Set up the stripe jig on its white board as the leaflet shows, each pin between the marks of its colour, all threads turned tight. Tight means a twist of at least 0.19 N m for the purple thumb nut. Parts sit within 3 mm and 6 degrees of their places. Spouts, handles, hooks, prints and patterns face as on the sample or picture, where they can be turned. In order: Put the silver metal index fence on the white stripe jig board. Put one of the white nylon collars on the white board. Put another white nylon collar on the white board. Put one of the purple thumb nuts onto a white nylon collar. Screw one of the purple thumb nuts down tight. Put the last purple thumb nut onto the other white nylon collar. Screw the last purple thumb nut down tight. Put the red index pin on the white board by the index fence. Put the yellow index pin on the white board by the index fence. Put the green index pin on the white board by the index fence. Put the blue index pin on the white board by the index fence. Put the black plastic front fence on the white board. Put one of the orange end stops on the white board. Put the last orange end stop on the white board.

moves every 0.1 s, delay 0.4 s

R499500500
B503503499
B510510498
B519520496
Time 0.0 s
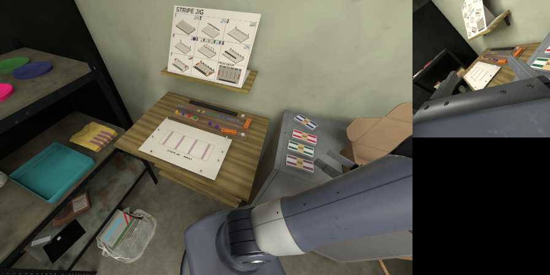C549 R593607321444507583579536550110e572538271

B527529493
B535537491
B539541490
B541543490
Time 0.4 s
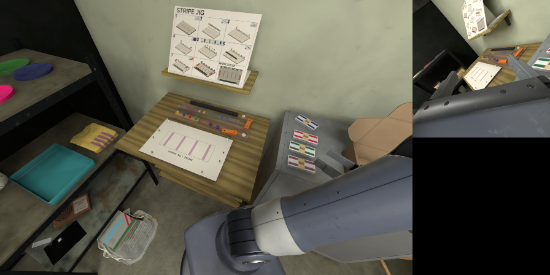C549 R591608322444507583579536550110e571538272

B541543490
B540542490
B535536491
R501500500 B529530493
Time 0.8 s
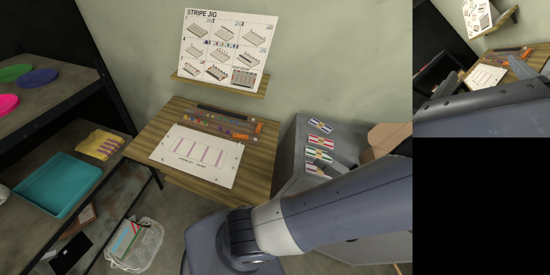C550 R591612326443507582578536551110e573542275

B521521495
B512512497
hold
hold
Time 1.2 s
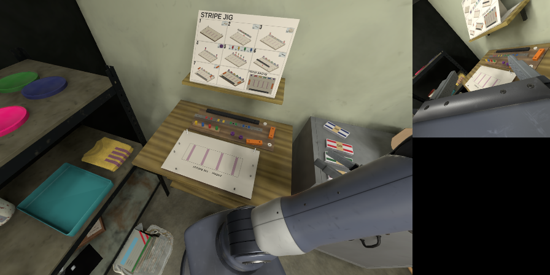C550 R590608321444507582578536551110e572538270

hold
hold
hold
R499501500
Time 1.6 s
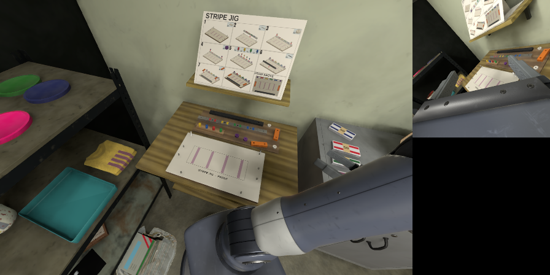C549 R591605322442507581578536552110e572536271

R499506500e500506500
R500512500e500513500
R500518501e500518500
R499523501e502522500
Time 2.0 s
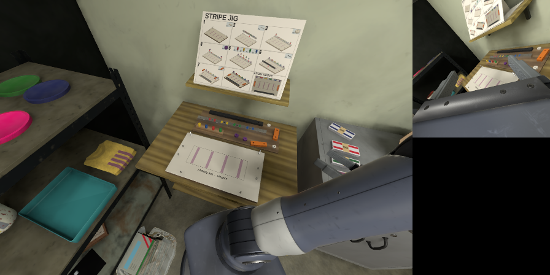C549 R591605322442507581578536552110e571536272

R499525500e503523500
R500523500e502522500
R500521500e501521500
R499520501e500520500
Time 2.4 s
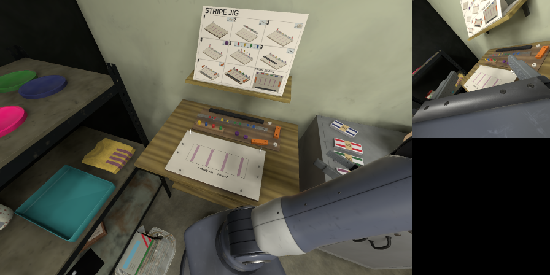C550 R592610321443507582578536552110e573540271

R499520500e499520500
R499520500e500521500
R499519500e499520500
R500520501e500520500
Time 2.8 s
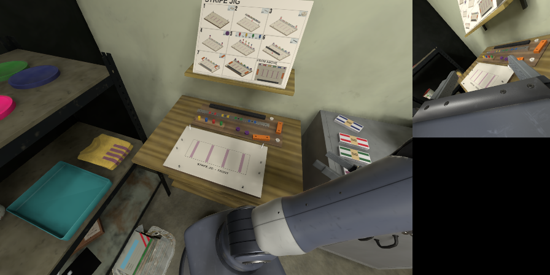C549 R592611326443507582578536552110e573539276

R500520501e500520500
R499519500e499519500
R499515500e496517500
R500509500e495513500
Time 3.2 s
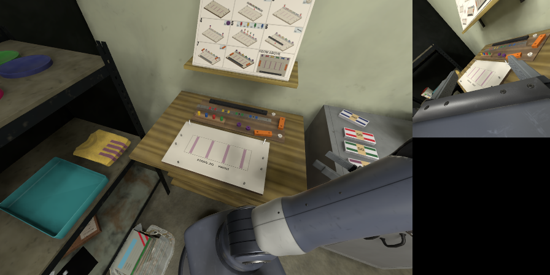C550 R592611320444507582578536551110e573539270

hold
hold
hold
hold
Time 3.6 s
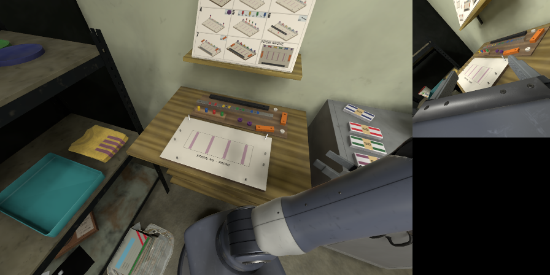C549 R594609320443507582578536552110e574538270

hold
R494502509500498498493
R488503519499496496483
R482505532499494495500
R478507541499491493473
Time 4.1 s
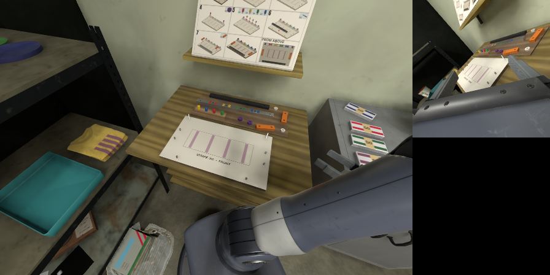C549 R594608320443507582578536551110e573539270

R476510545499490493500
R476512546499490493463
R477513546500490493500
R477513546500490493466
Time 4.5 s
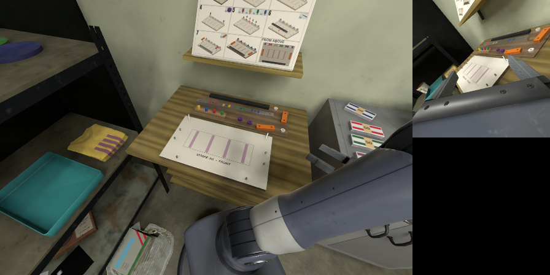C549 R588610331438511578576532557110e571538278

R477513547499491493500
R477513547499491493474
R478513546500491493500
R478514546500491493482
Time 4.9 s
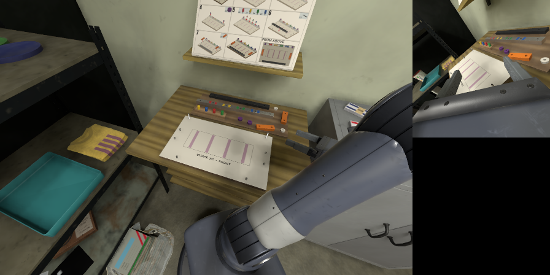C549 R579615348429518568570525567088e570539287

R477514546500491493500
R476513546500491493500
R477513545500492493500
R477514546501492493500
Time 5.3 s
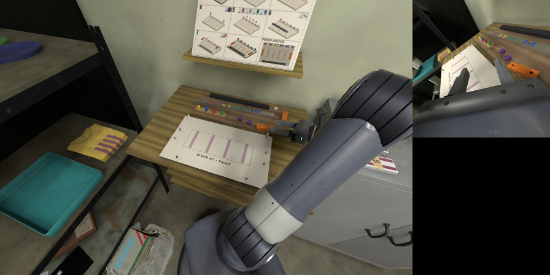C549 R568621371421528555561518577049e568544304

R478513545501491493500
R478513546501491492500
R478513546501492492500
R478513545501493492500
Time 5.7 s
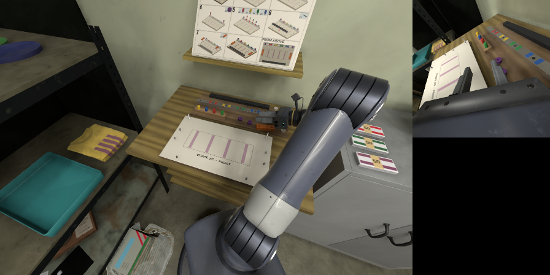C549 R558627392418536544551512585043e566551318

R478515545501493492500
R479515541501494492500
R483515531501496494500
R490512518501498496500
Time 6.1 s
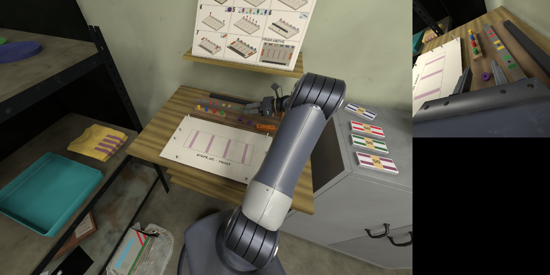C550 R549633409417544534541507591043e563559328

R496507508
hold
hold
hold
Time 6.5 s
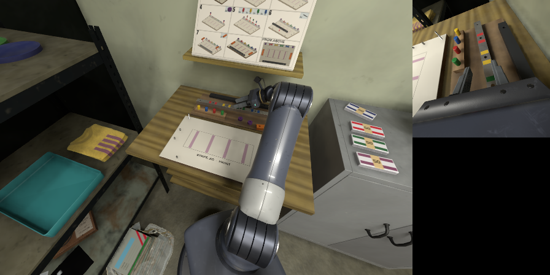C550 R540640428420554526532502595043e558573342

hold
hold
R501498498
hold
hold
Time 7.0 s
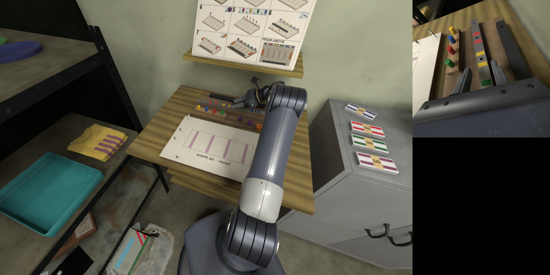C550 R539642429420554526532501595043e558573342

hold
R499506500
R499513501
R499515501
R499512500
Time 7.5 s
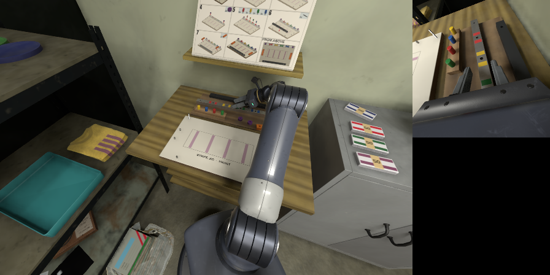C550 R539641429420554526532501595043e558573342

R500507499
hold
R500499499
R500499499500499500460
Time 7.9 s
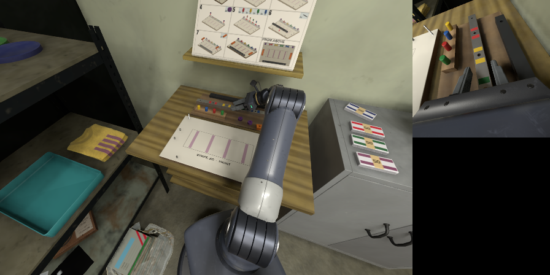C550 R539647429420554526532501595043e558576344

R500499499500499500460
R500499499500500500460
R500499499501501500467
hold
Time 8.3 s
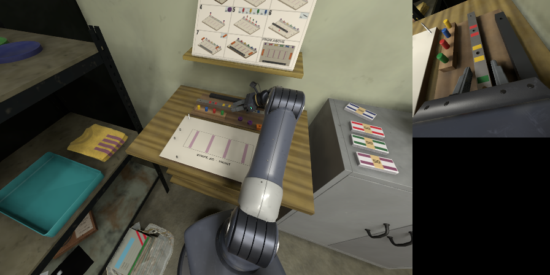C550 R539648429420554526532501595043e558576344

R500499499500500500500
hold
hold
R499490499
